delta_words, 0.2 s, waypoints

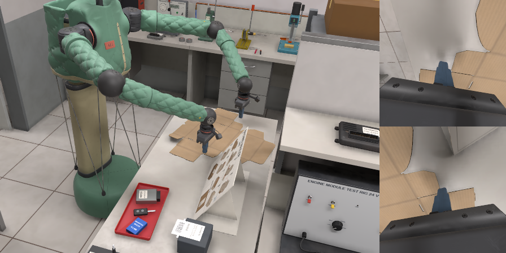R 127 1143 1527, 0 100 1, -54 1 -84, 0. L 358 1144 1888, 1 100 0, -54 0 -84, 0. Base. Camera 1180, 2 55 84, 100 -4 0

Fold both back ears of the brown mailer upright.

R right 2 down 3 near 2 tipaway 0 L right 1 down 2 near 2 tipaway 0 B500500500
